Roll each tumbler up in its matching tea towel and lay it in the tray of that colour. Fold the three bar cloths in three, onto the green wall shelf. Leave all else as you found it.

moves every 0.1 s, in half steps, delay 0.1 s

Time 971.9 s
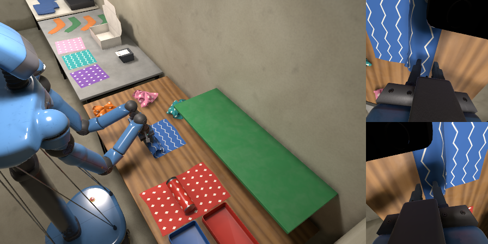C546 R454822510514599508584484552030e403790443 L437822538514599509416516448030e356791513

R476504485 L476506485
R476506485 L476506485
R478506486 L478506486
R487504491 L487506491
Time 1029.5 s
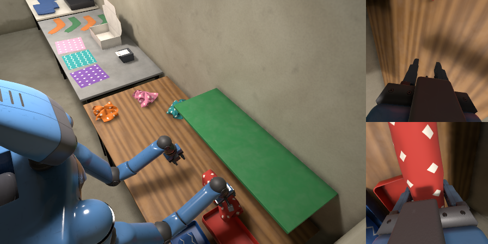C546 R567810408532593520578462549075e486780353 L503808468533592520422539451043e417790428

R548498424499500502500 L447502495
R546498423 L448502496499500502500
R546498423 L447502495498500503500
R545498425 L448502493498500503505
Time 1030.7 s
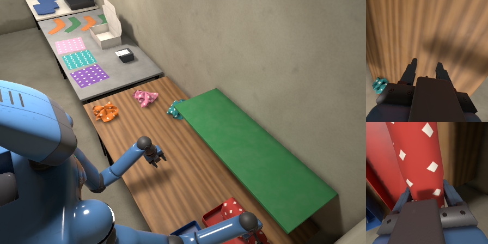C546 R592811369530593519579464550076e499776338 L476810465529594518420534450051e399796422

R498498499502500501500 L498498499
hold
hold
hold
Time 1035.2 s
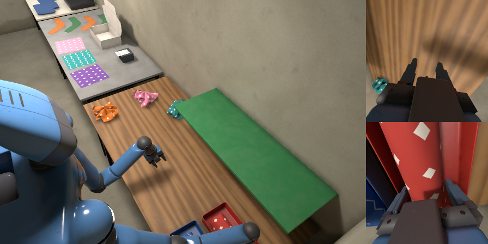C546 R580833355499600500585500553094e502773337 L476810465529594518420534450051e399796422

hold
hold
hold
R500490500501500498500
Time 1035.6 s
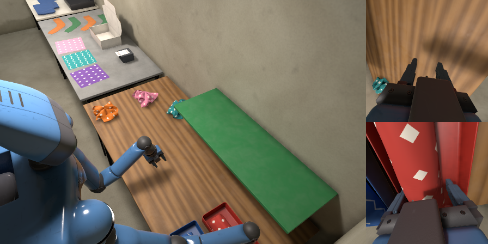C546 R580833355500600500585500553094e502773337 L476809465529594518420534450051e399796422

R500480500
R500474500502500497500
R500468500503500495500
R500464500503500495500
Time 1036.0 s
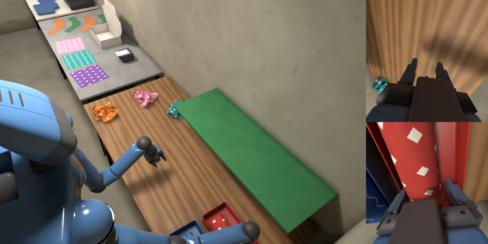C546 R580828355502600501585498553094e501774336 L476809465529594518420534450051e399796422

R500462500503500495500
R498458503504500493500
R494458506506500490495
R475460517507500488500
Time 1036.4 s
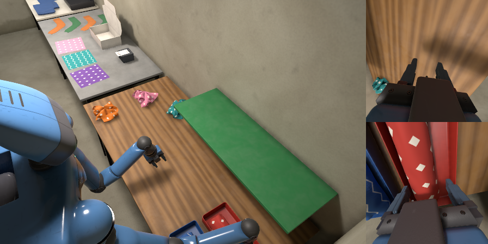C546 R580819356507600504584492553094e499776336 L476809465529594518420534450051e399796422

R457462530509500486490
R443468542507500488500
R431478549506500490496
R427486551506500490500
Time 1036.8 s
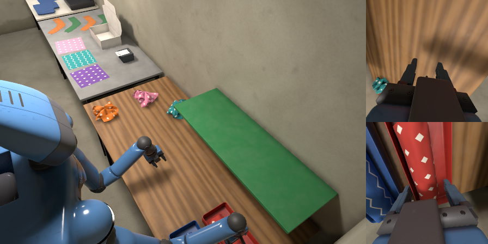C546 R569812363517598510583480552080e490782336 L476809465529594518420534450051e399796422

R427490548507500493495
R423494546507500493500
R423496544505500492493
R419498539503500495500
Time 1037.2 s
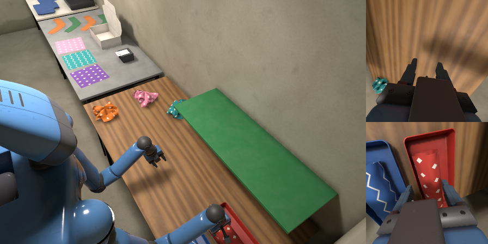C546 R553810374524596515581472551069e476789336 L476809465529594518420534450051e399796422

R416500532504500498493
R415500527504500498500
R413500521502500497494
R413500518
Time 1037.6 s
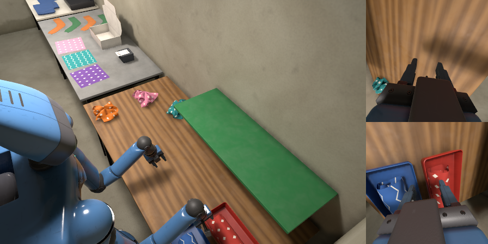C546 R534809381527595517580468550055e462794334 L476809465529594518420534450051e399796422

R415500515501500498497
R433500509
R453500503503498499500
R477500502
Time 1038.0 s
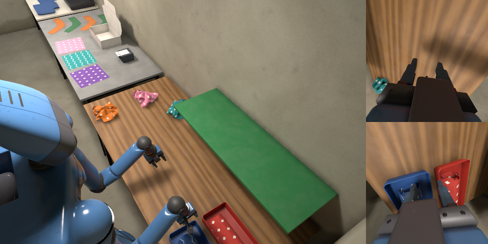C546 R518809383529594518580466550052e450796329 L476809465529594518420534450051e399796422

R493502500
hold
hold
B500501500
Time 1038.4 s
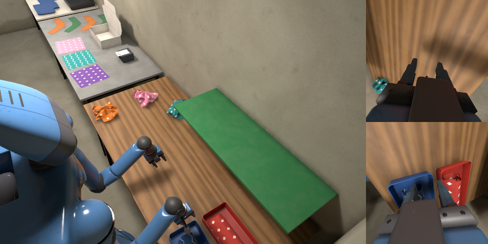C546 R516810383529594519579466550052e448797328 L476809465529594518420534450051e399796422

B500504500
B501509500
B501515500
B502522500
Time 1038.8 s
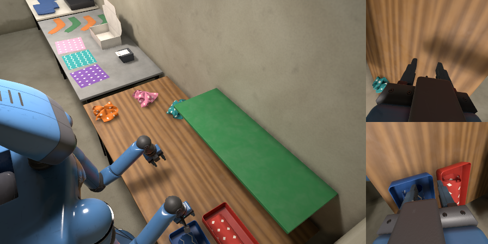C546 R515810385529594519579466550052e447797329 L475809467529594518420534450051e398796423

B502528500
B503533500
B503538500
L499500502 B503543500
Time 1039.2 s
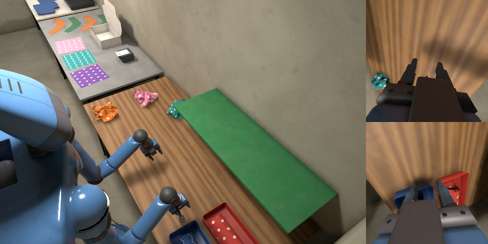C546 R509810397529594519579466550052e442797340 L469809479529594518420534450051e393796434

B503548500
R499498502 B504552500
B504555500
B504558500
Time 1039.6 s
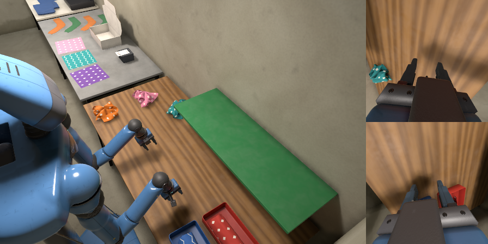C546 R499810416529594519579466550052e432797358 L459809498529594518420534450051e383796452

B505561500
B505563500
B505565500
B505566500
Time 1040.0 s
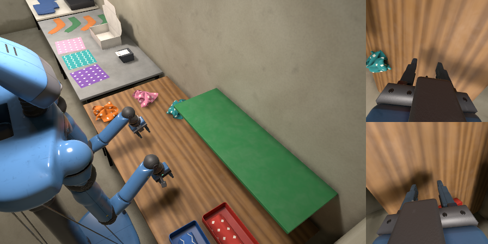C546 R486810441529594519579466550052e420797382 L446809523529594518420534450051e371796476

B505565500
B505564500
B505564500
B505563500
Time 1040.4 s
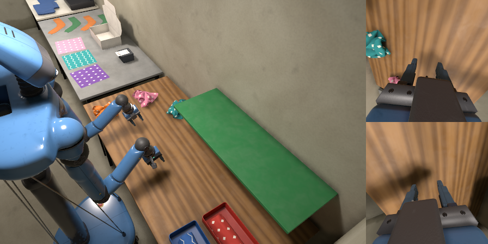C546 R472809467529594519579466550052e406797408 L433810549529594518420534450051e357796502

B504560500
B504557500
B504554500
B504550500
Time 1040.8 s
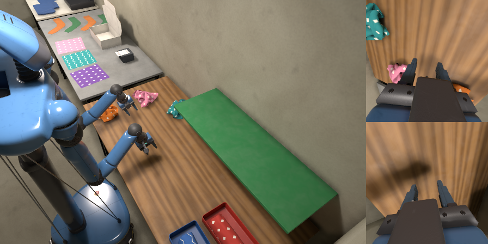C546 R460809490529594519579466550052e394797432 L420810572529594517420534450051e345796526

B503545500
B503541500
B503536500
B503531500
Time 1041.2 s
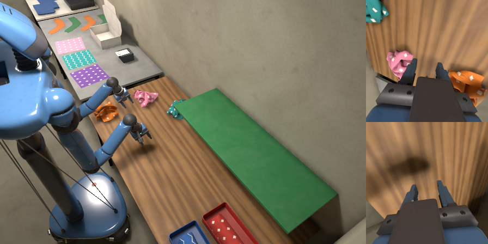C546 R451810508529594519579466550052e384797450 L411810590529594517420534450051e335796544

B502526500
B501519500
B501513500
B501506500
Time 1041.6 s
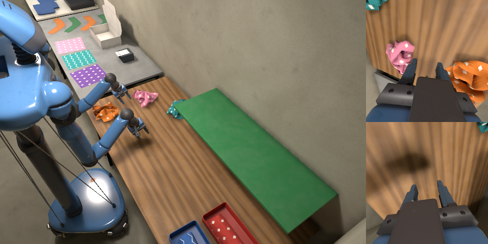C546 R446809517529594518579466550052e379797460 L406810599530594517420534450051e330796554

hold
hold
hold
hold
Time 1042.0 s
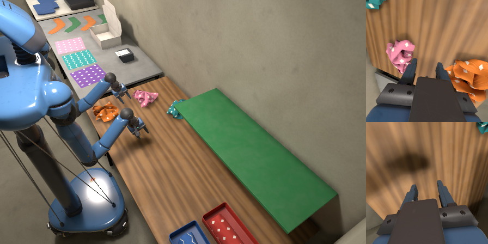C546 R446810517529594519579466550052e378797462 L406809599529594518420534450051e329796556

hold
hold
B499504500
B498512500
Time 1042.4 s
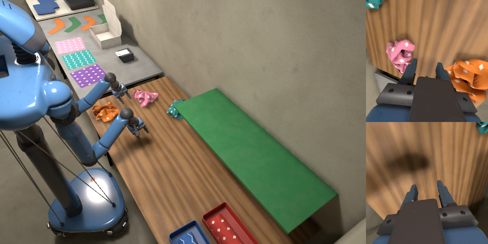C546 R446810518529594519579466550052e378797462 L406810599529594518420534450051e329796556

B497522500
B497531500
B496538500
B495544500
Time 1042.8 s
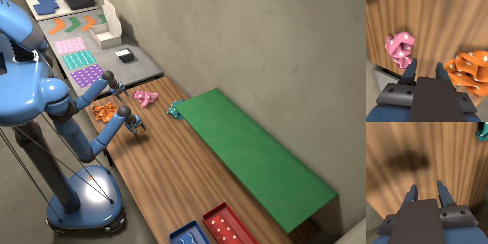C546 R439810525529594519579466550052e373797468 L400809607529594518420534450051e324796562

B494548500
B493551499
B493553499
B493554500
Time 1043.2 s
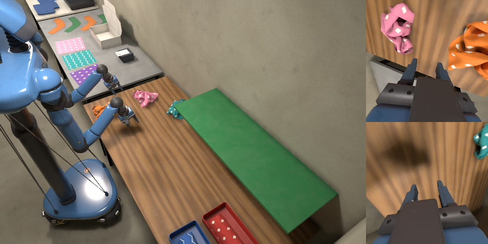C546 R425810543529594519580466550052e359797485 L386810624529594518420534450051e310796579

B494552500
B494549500
B494545500
B495540500
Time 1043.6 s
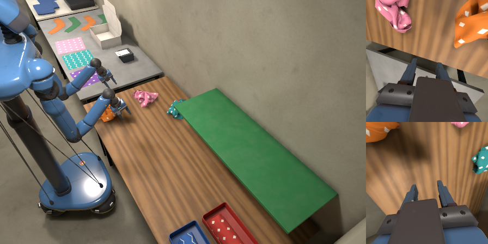C546 R410809561529594518579466550052e345797503 L371810643530594517420534450051e296796597

B496533500
B497525500
B498517500
B499508500
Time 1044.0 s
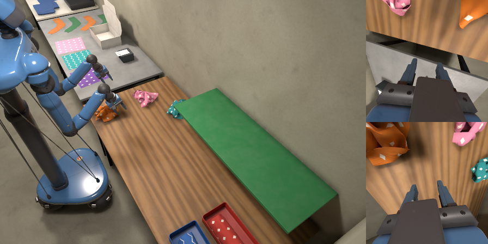C546 R402809572529594518579466550052e335797515 L362810653530594517420534450051e286796609

hold
hold
R502498497 L502496497 B500500500
R500488500e500488500 L500488500e500488500
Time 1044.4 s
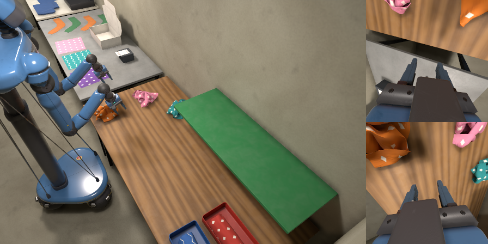C546 R402810572529594519580466550052e334797516 L362809653529594518420534450051e285796610

R498472503e500472500 L498474503e498472499
R498458503e500460500 L498458503e500460500
R498448499e503458502 L498448499e503456502
R499448497e505458503 L499448497e503458502
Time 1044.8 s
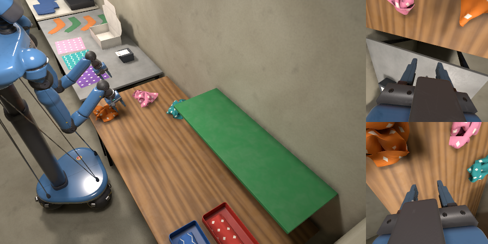C546 R401802572529594519579466550052e334792517 L362802654530594518420534450051e285790611

R501456498e502460501 L501456498e502460501
R500462500e500460500 L500462500e500460500
R500462500e498460499 L500462500e500460500
R499464502e497460498 L499464502e498460499
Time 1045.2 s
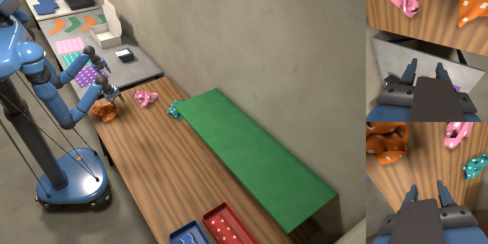C546 R401792572529594519579466550052e334782517 L362792654529594518420534450051e285781611

R500474500e494462494 L500474500e493464496
hold
hold
R500500500 L500500500
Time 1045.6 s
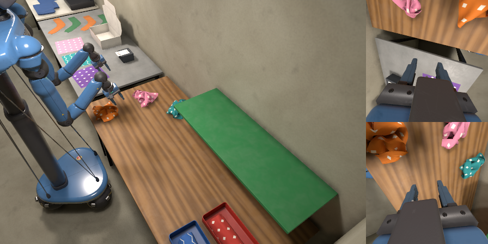C546 R401788572529594519579466550052e333775516 L362788654529594518420534450051e285774610

hold
hold
L493504489498492496500
L485510474496484495494
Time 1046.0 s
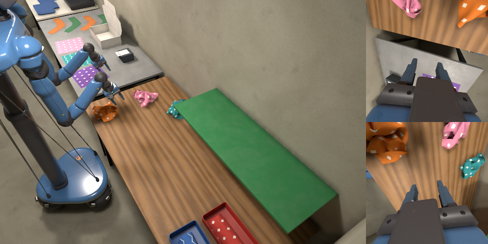C546 R401788572529594519579466550052e334776516 L362788654530594518421534449051e285774610

L480518461494478494500
L478524453492472490490
L475528449490468489500
L474530451490468489491
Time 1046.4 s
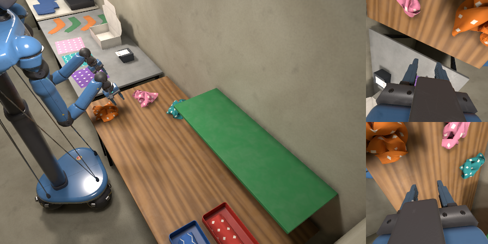C546 R401788572529594519579466550052e334776516 L357793645532593519434536434041e276776605

L475530454492468490500
L475532454492468490496
L475532454490470489500
L472534454490470489496
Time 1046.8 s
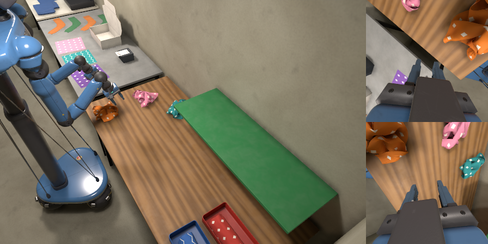C546 R401788572529594519579466550052e334775516 L352800634534592521455535418032e262775600

L472534454490468489500
L474534455488470490500
L475536454486472489500
L475538454482474487500
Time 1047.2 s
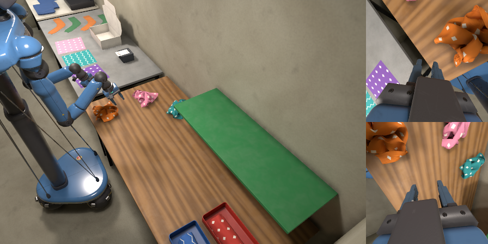C546 R401788572529594519579466550052e334775516 L346808624537591522478531407028e249773599

L475540454480474487500
L474540455480474487500
L472542454481474488500
L472544454481474488500
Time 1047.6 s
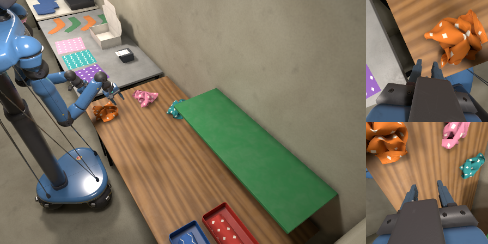C546 R401788572529594519579466550052e334775516 L340817614542589517500518402028e237770601

L473544457481476486500
L476544459481476486500
L481534467485480490500
L486524477490486494500
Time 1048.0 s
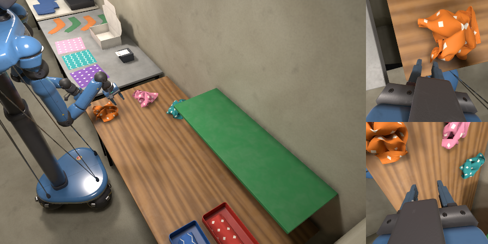C546 R401788572529594519579466550052e334775516 L334827605547587513520504402028e229766608

L492512490
L498504496498498499500
hold
hold
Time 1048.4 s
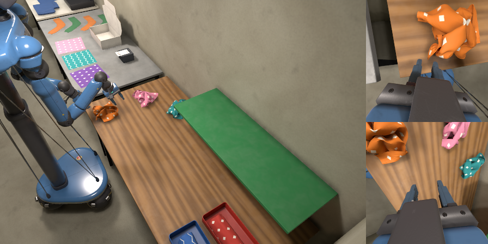C546 R401788572529594519579466550052e334775516 L333829603549586513525500403028e227765612

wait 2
L504502500
L509508501
L511514502
L513516501
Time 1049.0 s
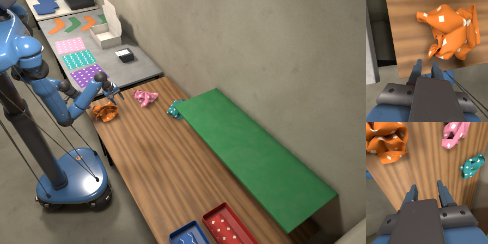C546 R401788572529594519579466550052e334775516 L334830603549586513524500403028e228765611

L515518502
L517518503
L515518502
L516516501
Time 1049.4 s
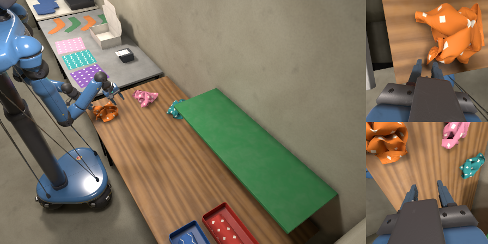C546 R401788572529594519579466550052e334775516 L337834603549586513524500403028e232767609

L512512500
L506510502
hold
hold
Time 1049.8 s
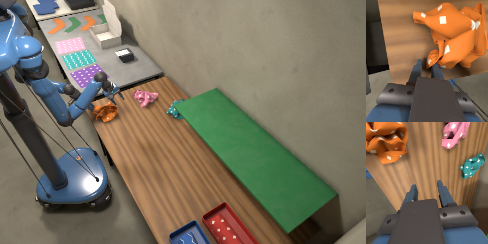C546 R401788572529594519579466550052e334775516 L340837604549586513524500403028e234768608

hold
L500500500500500500472
hold
hold
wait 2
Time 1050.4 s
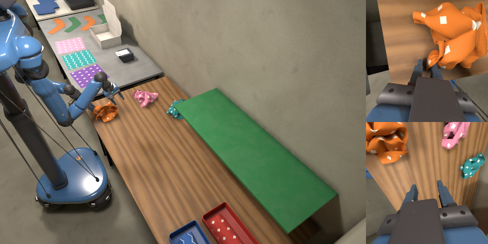C546 R401788572529594519579466550052e334775516 L340837604549586512524500403017e234768608

hold
hold
hold
hold
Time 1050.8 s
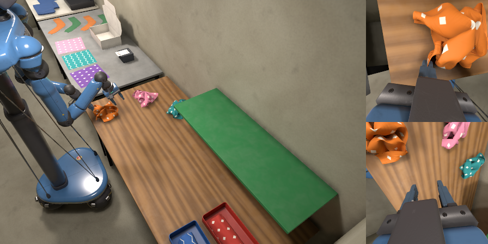C546 R401788572529594519579466550052e334775516 L340837604549586512524500403002e234768608

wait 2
L503484499
L506466502499500497500
L510450504
L512440503502500497500
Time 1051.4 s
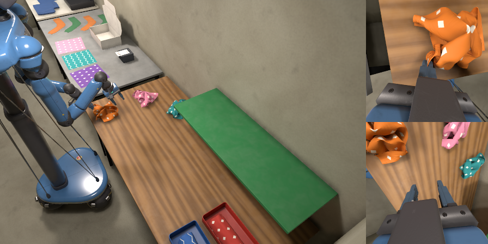C546 R401788572529594519579466550052e334775516 L341833604549586512524500403002e234768608

L517432503507504497500
L523428505511508497500
L529426506519514500500
L535424508525518502500
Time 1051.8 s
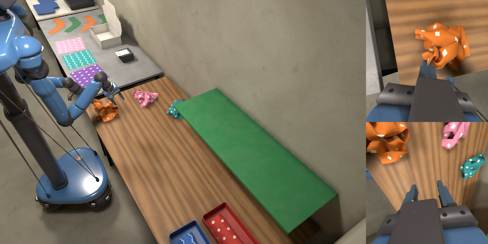C546 R401788572529594519579466550052e334775516 L344819605552584514521504402002e235769608

L540422508527518503500
L543424506528518504500
L547426508528520504500
L547426508527520503500
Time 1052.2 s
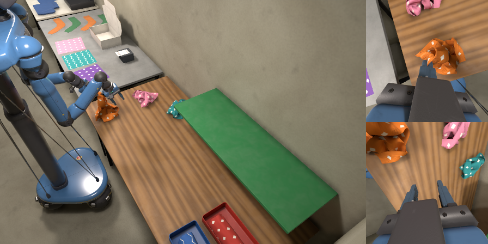C546 R401788572529594519579466550052e334775516 L353802606553582524508523403002e246772607

L549426509527520503500
L549426509528520504500
L546424510527520503500
L542422512527520503500
